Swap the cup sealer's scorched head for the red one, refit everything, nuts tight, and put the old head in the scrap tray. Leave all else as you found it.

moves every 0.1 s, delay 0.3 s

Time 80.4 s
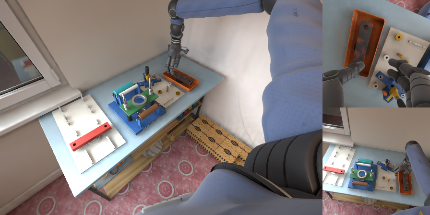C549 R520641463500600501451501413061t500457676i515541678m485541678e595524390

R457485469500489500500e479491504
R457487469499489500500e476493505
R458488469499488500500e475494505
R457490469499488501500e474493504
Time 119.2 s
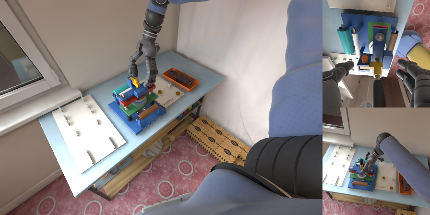C549 R473608397469591471569500428115t500429677i515566678m485567678e601507383

R537517521507494494500t500509500i500488500m500489500
R535527523507494494500t500509500i500488500m500488500
R532532523507494494500t500509500i500488500m500488500e501505501
R530535522507494495500t500509500i500488500m500488500e502514504
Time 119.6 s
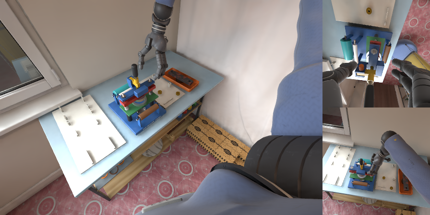C549 R487606404477594477575502433089t500439677i515549678m485552678e606502379

R529537520507495495500t500511500i500495500m500488500e506524506
R528540519507495495500t500512500i500495500m500494500e505524506
R527541519507495495500t500512500i500496500m500495500e501518505
R526540518507495495500i500499500m500499500e504523505
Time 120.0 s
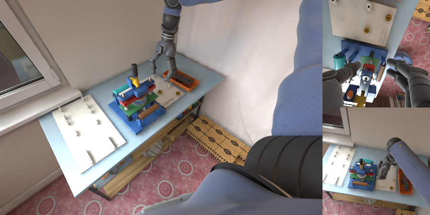C549 R502620415485597483580502441063t500450677i515535678m485538678e608505379

R526540517507495495500t500507498i500493498m500493498e506531506
R526541518507495495500t500504500i500499500m500499500e504526505
R524541518507495496500t500507498i500495499m500495499
R522538516506496496500t500515496i500490498m500490498e503525504
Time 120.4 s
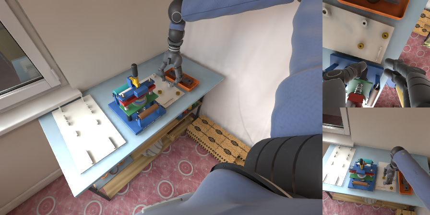C549 R512636422492599490584502446047t500463677i515532678m485532678e610514381

R520534514505497497500t500501500i500502500m500502500e506530503
R515525510i500505501m500505501e507524501
R510515506
R504505502
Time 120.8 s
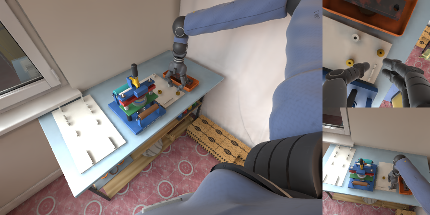C549 R525655431499600499588500453026t500475674i515524676m485524677e612524383

hold
hold
hold
R500503499t500503500i500497500m500497500
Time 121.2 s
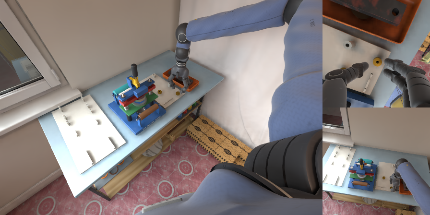C549 R528661434500600500589500454039t500469676i515530678m485530678e613531383

R500508499t500505499i500496499m500496499
R500513500t500502500i500498500m500497500
R500516500t500506499i500495499m500495499
R500514499t500514495i500489497m500489497
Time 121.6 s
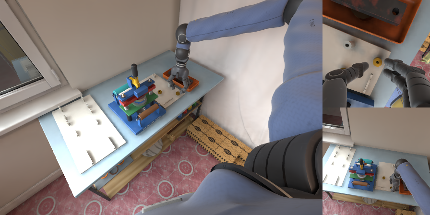C549 R528663434500600500589500454036t500470676i515529678m485529678e613531383

R500509499t500502500i500499500m500498500
R500504499t500494502i500504501m500504501
Rt500491503i500507502m500506502
Ri500504501
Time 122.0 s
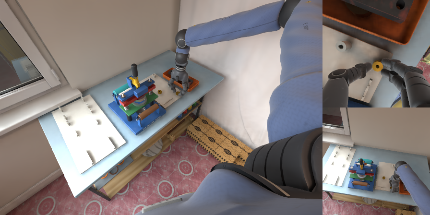C549 R528669434500600500589500454019t500480674i515521676m485522676e612534384

Rt500498501i500502501m500502501
Rm500502501
hold
Rt500505500i500497501m500497501
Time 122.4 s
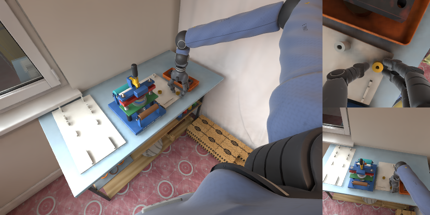C549 R529670434500600500589500454033t500471676i515527677m485526678e612535384

Rt500506499i500496500m500495500
Rt500506500i500495500m500494500
Rt500505500i500494500m500494500
Rt500505500i500495500m500494500
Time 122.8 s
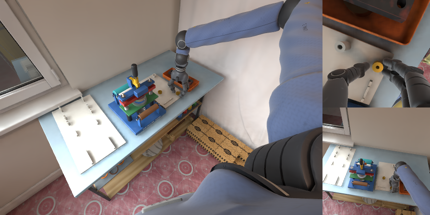C549 R529670434500600500589500454030t500473677i515526678m485526679e612535384

Rt500500499i500495500m500493500
Rt500503499i500498499m500496499
Rt500508497i500495498m500494497
Rt500513495i500493497m500491496
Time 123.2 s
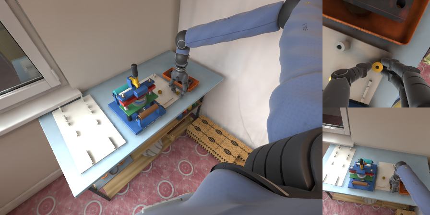C549 R529670434500600500589500454021t500478677i515521679m485522679e612535384

Rt500513495i500492497
Rt500512496m500490497
hold
hold
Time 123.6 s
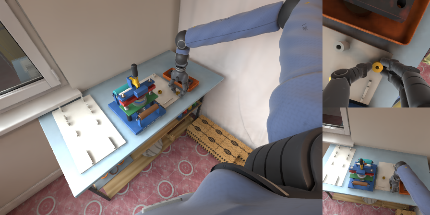C549 R529670434500600500589500454019t500479676i515520678m485521678e612535384

R499493498
R499485498
R497474498e500487498
R495465496500501499500e499483498
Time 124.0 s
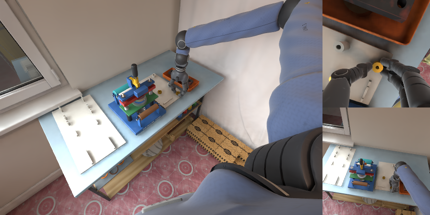C549 R529670434500600500589500454018t500480676i515520678m485521678e612535384

R489457492500502499500
R483454488500503500500
R479454485500503500500
R477455484499502499500e490480501
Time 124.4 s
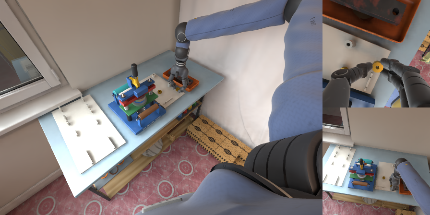C549 R527658433500600501588500453018t500480676i515520678m485521678e613529383

R474455483499502499500e487479502
R473457483499503499500e487480502
R472459481499503500500e484479502
R472460481e479469500
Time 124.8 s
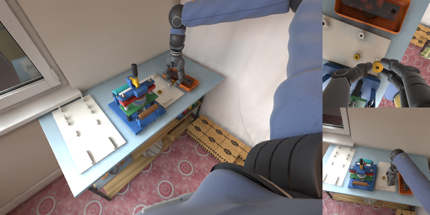C549 R519641428500600501587501450018t500480676i515520678m485521678e611521382

R470461479500502500500e478467499
R469462479500503500500e478471499
R467466477499503500500e473467498
R465470477499503500500e471469498
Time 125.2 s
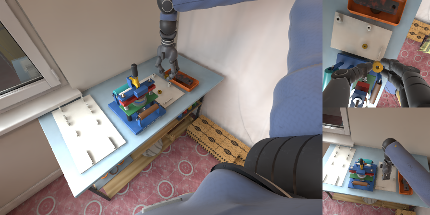C549 R506622420500600501584500446018t500480676i515520678m485521678e605510382

R465477477e472480501
R467485478499502500500e475491504
R476492483
R484496489
